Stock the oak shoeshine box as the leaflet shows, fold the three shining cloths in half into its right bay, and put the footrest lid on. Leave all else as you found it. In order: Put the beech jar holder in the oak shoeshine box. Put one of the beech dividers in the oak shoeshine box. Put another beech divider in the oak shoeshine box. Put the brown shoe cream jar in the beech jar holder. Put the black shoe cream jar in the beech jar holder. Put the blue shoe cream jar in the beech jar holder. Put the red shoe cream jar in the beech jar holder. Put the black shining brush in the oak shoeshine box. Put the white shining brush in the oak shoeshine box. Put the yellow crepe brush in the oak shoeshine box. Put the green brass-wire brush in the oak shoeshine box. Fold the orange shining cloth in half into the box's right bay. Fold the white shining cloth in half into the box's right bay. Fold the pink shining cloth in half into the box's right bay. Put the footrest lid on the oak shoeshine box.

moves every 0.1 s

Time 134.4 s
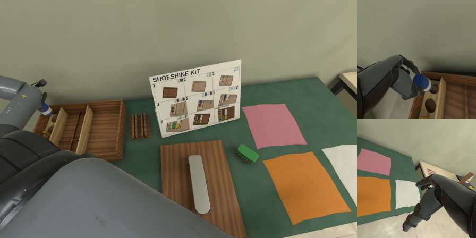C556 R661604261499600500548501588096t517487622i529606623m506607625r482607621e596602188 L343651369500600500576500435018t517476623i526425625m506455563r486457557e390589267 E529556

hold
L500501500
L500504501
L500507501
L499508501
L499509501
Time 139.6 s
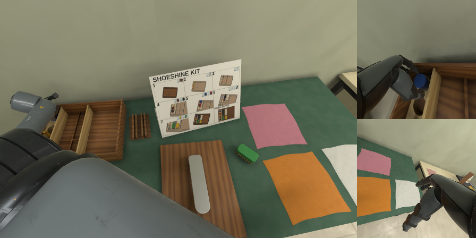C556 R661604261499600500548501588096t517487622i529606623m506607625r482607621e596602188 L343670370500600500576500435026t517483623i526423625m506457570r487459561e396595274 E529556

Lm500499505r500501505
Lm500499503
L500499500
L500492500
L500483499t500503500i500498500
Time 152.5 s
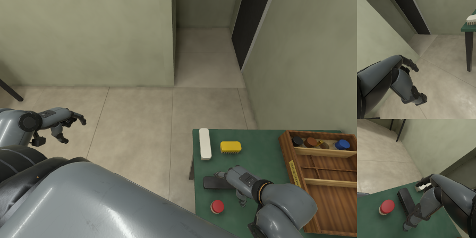C557 R539649283500600500442500582070t517487622i529605624m506543575r487540567e593601184 L400636324500600500468500405045t516496623i527412625m506456575r487460566e407592214 E523556

E393507
E398507
E422505
hold
hold
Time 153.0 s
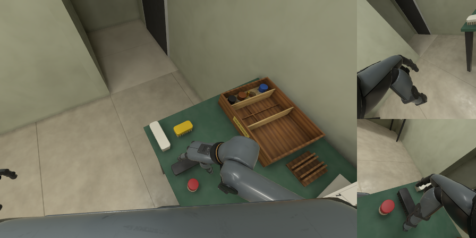C558 R511649297500600500411500546070t517487622i529605624m506543575r487540567e604601233 L369635269500600500515500401045t516496623i527412625m506456575r487460566e425591175 E496558

hold
hold
hold
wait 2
R500502496t500505501i499490501
R500505492t500510502i499485502
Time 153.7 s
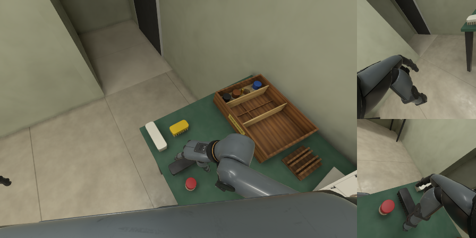C559 R510649296500600500410500544068t517488622i529602624m506543575r487540567e605601235 L369635266500600500517500402045t516496623i527412625m506456575r487460566e426591173 E494558

R500508487t500510501i499485501
R500511484t500512500i500494500
R500514483t500510500i500496500
R500516484t500504501i500495500
R500517486t500513500i499484499m500500498r500500498
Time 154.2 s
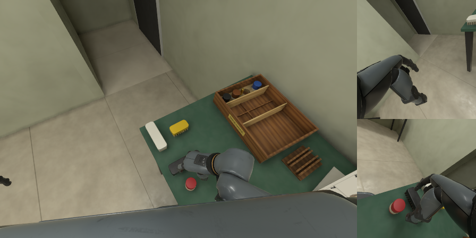C559 R510655289500600500410500545045t517504624i527587625m506543575r487540567e604600228 L369635266500600500517500402045t516496623i527412625m506456575r487460566e426591173 E494558

R500518489t500503500i500498500m500501500r500501500
R501520492t500513499i499492500m500500498r500500499
R500520495t500496499i501508500m500500501r500500501
R500519497t500496500
R500518498t500493500
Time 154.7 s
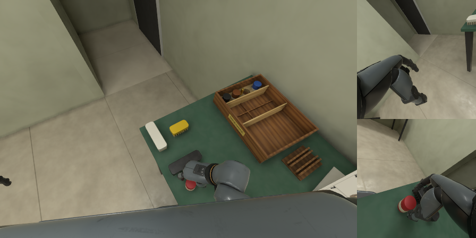C559 R510666285500600500410500544038t517509623i527584625m506544574r487540566e602600224 L369635266500600500517500402045t516496623i527412625m506456575r487460566e426591173 E494558

R501515498
R501510499
R500505500
hold
hold
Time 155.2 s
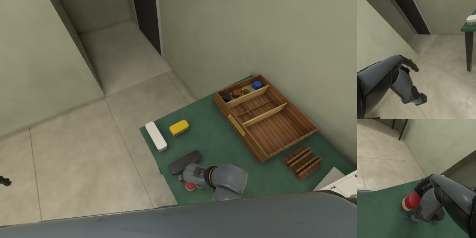C559 R510671285500600500410500544042t517506624i527586625m506544575r487540566e601601224 L369635266500600500517500402045t516496623i527412625m506456575r487460566e426591173 E494558

hold
Rt500506500i500494500
hold
Rt500506500i500494500
Ri500495500
Ri500495500
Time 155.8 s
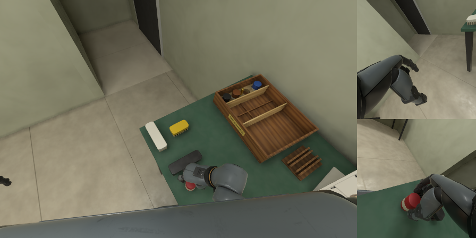C559 R510670285500600500410500544031t517513624i526578625m506544575r487540566e601601224 L369635266500600500517500402045t516496623i527412625m506456575r487460566e426591173 E494558

Rt500502500i500495500
Rt500503500i500495500
Rt500504500i500496500
Rt500504500i500496500
Rt500504500i500501500
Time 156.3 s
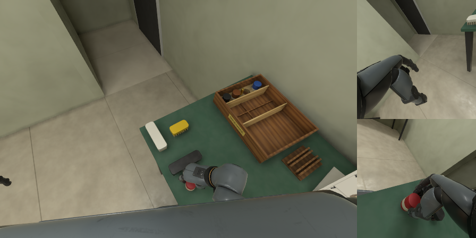C559 R510670285500600500410500544024t517517624i526573625m506544575r487540566e601601224 L369635266500600500517500402045t516496623i527412625m506456575r487460566e427591173 E494558

Rt499504500
Rt499504500
Rt500502500i500497500
Rt501508499i499490499m500500498r500500498
Rt502515497i499484497m500500497r500500497
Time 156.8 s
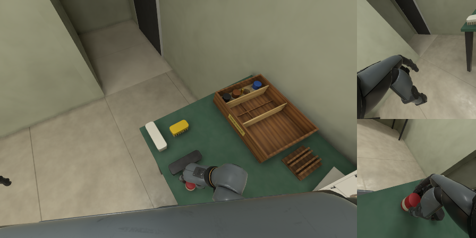C559 R510670285500600500410500544021t517520624i526572625m506544574r487540565e601601224 L369635266500600500517500402045t516496623i527412625m506456575r487460566e426591173 E494558

Rt502518496i499483496
Rt502520495i499482495m500500497r500500497
R500496500t502519496m500500497r500500497
R500487500m500500497
R500477501i499481495m500500497r500500497
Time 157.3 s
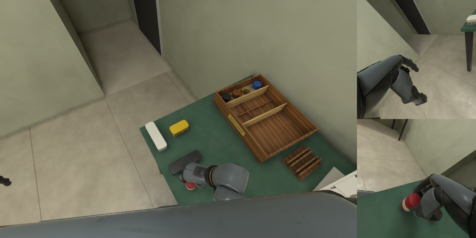C559 R510667284500600500410500545020t515522623i526572625m506544569r487540561e602600224 L369635266500600500517500402045t516496623i527412625m506456575r487460566e426591173 E494558

R501469502
R503468505500502500500t504518496m500500497r500501497
R506471509500505500500
R507479510500506499500m500500497r500501498
R507488509500505499500
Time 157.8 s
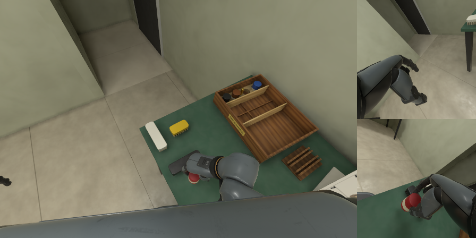C559 R512653288500600500414500550020t515521623i526572625m506544565r487541557e605598224 L369635266500600500517500402045t516496623i527412625m506456575r487460566e426591173 E494558

R506494508500504500500
R506496507500503500500t505519496m500501499r500501499e500500498
R504495507500502500500e492504492
R501494508501502501500e463519466
R504495507500502500500e429527442
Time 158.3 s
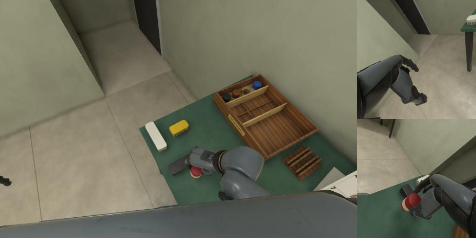C559 R515650292499600501416499555020t516521623i526572625m506545564r486542556e598600217 L368635266500600500517500402045t516496623i527412625m506456575r487460566e426591173 E494558

R507496505499503499500e423521448
R507496505500503499500e438511468
R514494515500505499500e454510487
R526490530500508500500e473514507
R532489539500511500500e489515521
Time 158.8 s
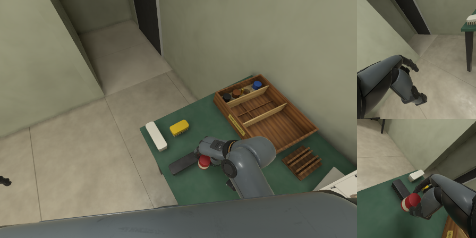C559 R524647302500600500423500563020t516521623i526572625m506545564r486542556e570609204 L369635266500600500517500402045t516496623i527412625m506456575r487460566e427591173 E494558

R531492539500512500500e496515525
R528494536500513499500e496513525
R525495534500514499500e499511523
R524496534501515499500e504509523
R524497533501515500500e508507524
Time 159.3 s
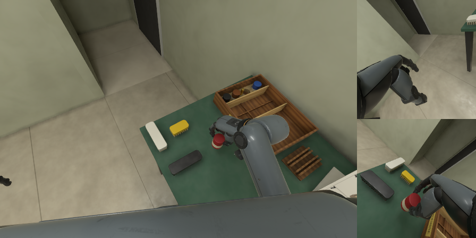C559 R539644321500600499441501581020t516521623i526572625m506545564r486542556e569616217 L369635266500600500517500402045t516496623i527412625m506456575r487460566e427591173 E494558

R524498533501515500500e504507524
R523497534501514500500e497507525
R521497534501514499500e496507526
R521498533500515499500e507504527
R522498533500515500500e511502527
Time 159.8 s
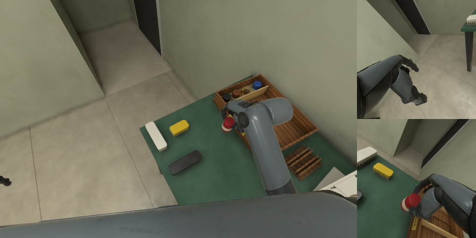C559 R551644339500600499465501594020t516521623i526572625m506545564r486542556e571619231 L369635266500600500517500402045t516496623i527412625m506456575r487460566e427591173 E494558

R522498534501515500500
R522498534501515499500
R522498534501515499500
R522498534501514500500
R522499534501514500500
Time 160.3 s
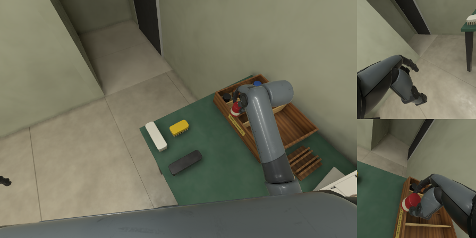C559 R562643357499600499491500600020t516521623i526572625m506545564r486542556e571620247 L369635266500600500517500402045t516496623i527412625m506456575r487460566e427591173 E494558

R522499534500515499500
R524499535500515499500
R524499535501514499500
R525500535501514499500
R525502535501514500500
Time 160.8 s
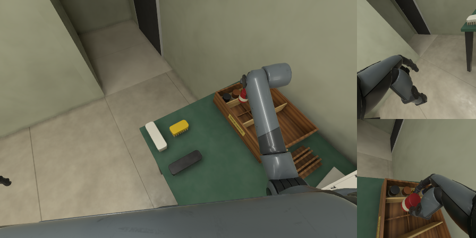C559 R575644376500600499518501598020t516521623i526572625m506545564r486542556e569617265 L369635266500600500517500402045t516496623i527412625m506456575r487460566e427591173 E494558

R525504534501514500500
R525505534501514499500
R526506535501514499500
R525506534501514499500
R523506530501512499500
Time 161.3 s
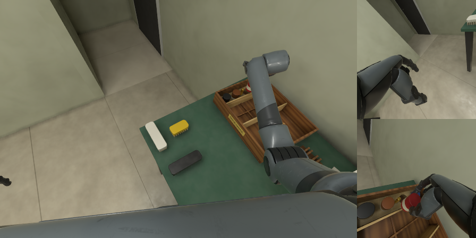C559 R588647395499600499543501590020t516521623i526572625m506545564r486542556e568610283 L369635266500600500517500402045t516496623i527412625m506456575r487460566e426591173 E494558

R519505525501510499500
R515504518501508500500
R508502511
R503500504500501499500
hold
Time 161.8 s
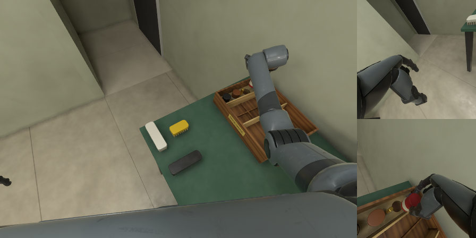C559 R593649402500600499551501586020t516521623i526572625m506545564r486542556e568603292 L369635266500600500517500402045t516496623i527412625m506456575r487460566e426591173 E494558

hold
R499500500
R498502502
R496503504
R493505506501500499500
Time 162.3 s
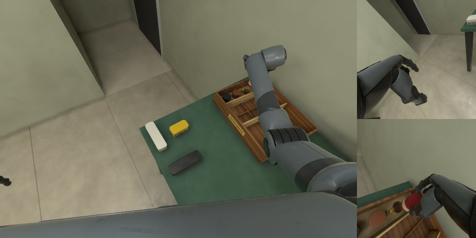C559 R592650403500600500551500586020t516521623i526572625m506545564r486542556e568602293 L369635266500600500517500402045t516496623i527412625m506456575r487460566e426591173 E494558

R493508506
R495511503500500499500
R498513501
R500515500
R500515500
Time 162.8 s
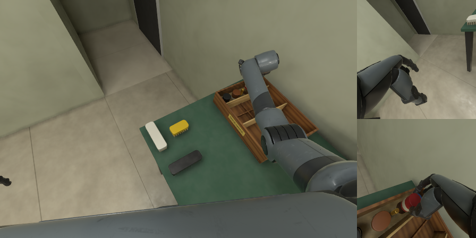C559 R590657404502600500550499586020t516521623i526572625m506545564r486542556e566601294 L369635266500600500517500402045t516496623i527412625m506456575r487460566e426591173 E494558

R500515500
R500514499
R500512499
R500509499
hold
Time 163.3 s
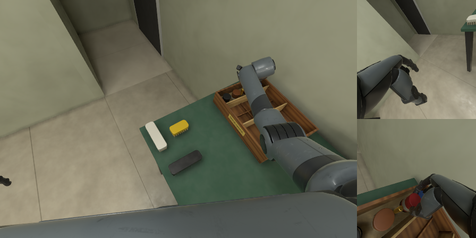C559 R590663404502600500550499586020t516521623i526572625m506545564r486542556e566601295 L369635266500600500517500402045t516496623i527412625m506456575r487460566e426591173 E494558

R500501500
hold
hold
R500500501
R500501501
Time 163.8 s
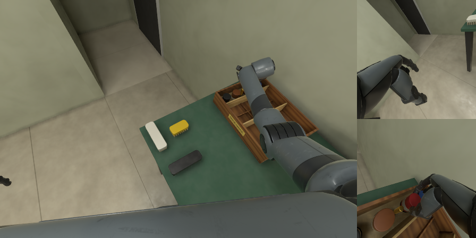C559 R590664404502600500550499586020t516521623i526572625m506545564r486542556e566601296 L369635266500600500517500402045t516496623i527412625m506456575r487460566e426591173 E494558

R500502500
R500503500
R500504500
R500504500
R500505500
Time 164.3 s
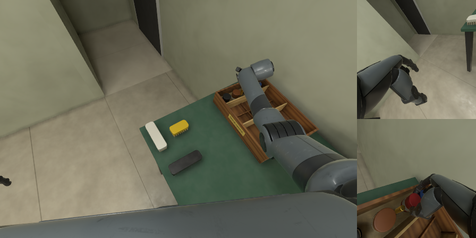C559 R590666404502600500550499586020t516521623i526572625m506545564r486542556e565600296 L369635266500600500517500402045t516496623i527412625m506456575r487460566e426591173 E494558

R500506500
R500506499500501500500
R500505499
R500503500
hold
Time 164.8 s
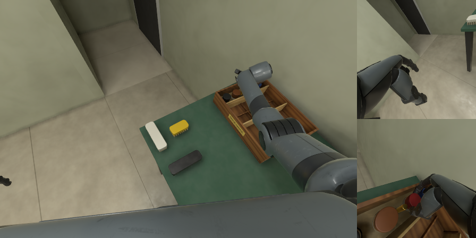C559 R590669404502600500551499586020t516521623i526572625m506545564r486542556e565599297 L369635266500600500517500402045t516496623i527412625m506456575r487460566e426591173 E494558

hold
hold
R500500500
R500501500
R500502500
hold
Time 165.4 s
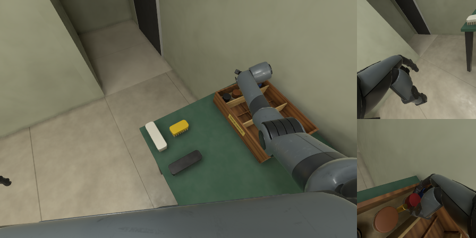C559 R590669404502600500551499586020t516521623i526572625m506545564r486542556e565599298 L369635266500600500517500402045t516496623i527412625m506456575r487460566e426591173 E494558

R500501500
hold
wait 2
Rt502509499i499490498
Rt500501500i500499500
Rt500499500i500501500
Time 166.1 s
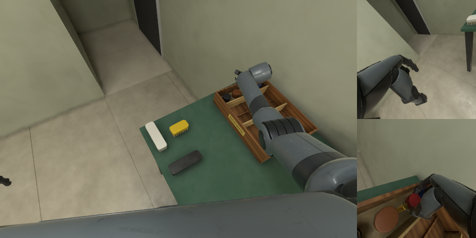C559 R590669404502600500551499586023t516519624i526572625m506545564r486542556e565599298 L369635266500600500517500402045t516496623i527412625m506456575r487460566e426591173 E494558

Rt500499500i500502500
Rt500499500i500502500
Rt500498500i500503500
Rt500497500i500505500
hold
Ri500505500
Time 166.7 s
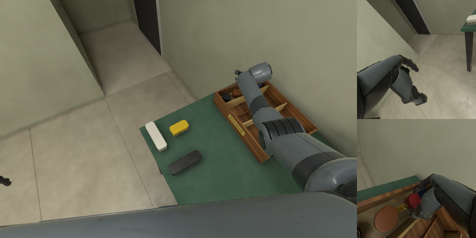C559 R590669404502600500551499586027t516516624i526575625m506545564r486542556e565599298 L369635266500600500517500402045t516496623i527412625m506456575r487460566e426591173 E494558

Ri500505500
R499498501
R499496501
R499491502i500504500
R499487502
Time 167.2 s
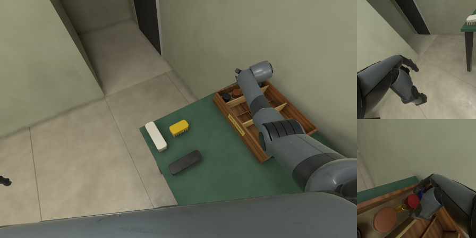C559 R590667404502600500551499586029t516516624i526577625m506545564r486542556e565600297 L369635266500600500517500402045t516496623i527412625m506456575r487460566e426591173 E494558

R499482501
R500479499i500500499m500499502r500499502
R500474500t501500500i500498500m500499505r500499505
R500470500i500497500m500500506r500499505
R500476499m500500506r500499506
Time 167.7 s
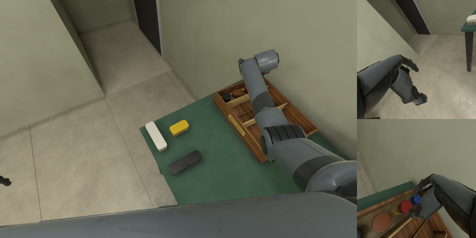C559 R590653405502600501551499586028t516516624i526577625m506544569r487541561e566601295 L369635266500600500517500402045t516496623i527412625m506456575r487460566e426591173 E494558

R500488500m500500506r500499505
Rr500499504
Rm500500503r500500503
hold
R498499496500498500500
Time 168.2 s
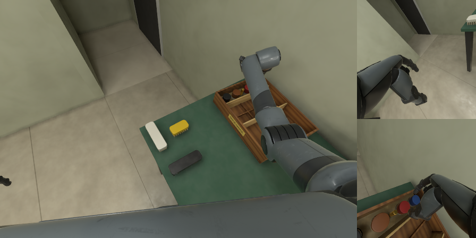C559 R590652404502600500551499586028t517516624i526577625m506544574r487540567e566601294 L369635266500600500517500402045t516496623i527412625m506456575r487460566e426591173 E494558

R494496489500497500500
R487493481500495500500
R482490473500492500500
R478489467499490500500
R474489462499489501500
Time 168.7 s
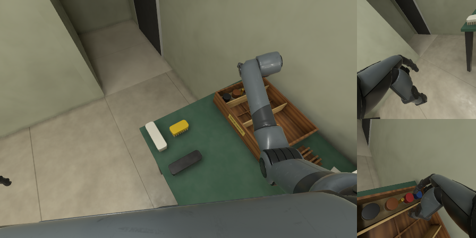C559 R582647391502600500539499592028t517516624i526576625m506544575r487540567e566611282 L369635266500600500517500402045t516496623i527412625m506456575r487460566e426591173 E494558

R472490460499489501500
R471492459499488501500e502516462
R471496459499488501500e514511461
R471499459499487500500e514508461
R471502458499486500500e507507461
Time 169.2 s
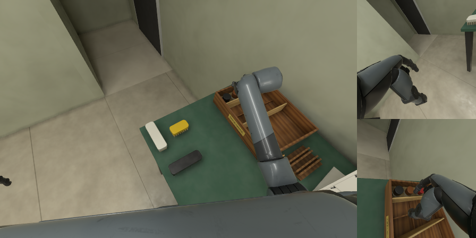C559 R567644369501600501518499598028t517516624i526576625m506544575r487540567e569618261 L369635266500600500517500402045t516496623i527412625m506456575r487460566e426591173 E494558

R471503457499486501500
R470503456499486501500
R470503456499486501500
R470504456499486500500
R470505457499485500500
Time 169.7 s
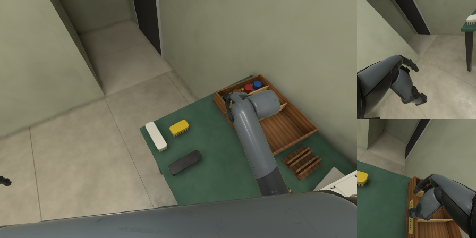C559 R551645346501600501493499600028t517516624i526576625m506544575r487540567e569620239 L369635266500600500517500402045t516496623i527412625m506456575r487460566e426591173 E494558

R469505459499485500500
R467506460499486501500
R465506462499486501500
R464506465499486500500
R464509468499487500500
